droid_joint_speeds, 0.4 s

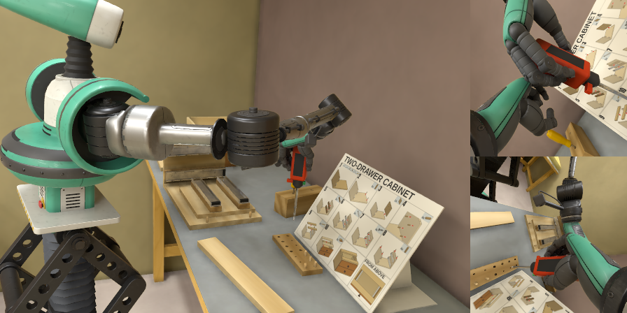R joints 100 55 -95 80 135 -74 -104, 532 -208 267, 32 19 -93, -44 90 3, 35, tips 1 16 123, 20 63 124, 4 68 124, -12 72 121, -29 67 109. L joints 63 7 -73 91 -14 -68 47, 590 -120 257, 73 13 -67, -64 49 -59, 10, tips 17 -29 106, 18 -65 108, 7 -44 74, -10 -40 66, -21 -39 60. Torso joints 320. Base. Camera -234 -1080 646, 52 80 -30, 85 -53 5

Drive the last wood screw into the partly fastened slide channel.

[0.01, -0.03, -0.01, 0.01, -0.02, 0.02, 0.03, 0.79, 0.000, 0.000, 0.000, 0.000, 0.000, 0.000, 0.000, 0.000, 0.000, 0.000, 0.000, 0.000, 0.000, 0.000, 0.000, -0.01, 0.05, 0.01, 0.03, 0.01, 0.02, 0.00, 0.89, 0.000, 0.000, 0.000, 0.000, 0.000, 0.000, 0.000, 0.000, 0.000, 0.000, 0.000, 0.000, 0.000, 0.000, 0.000, 0.000, 0.005, 0.026, 0.022]
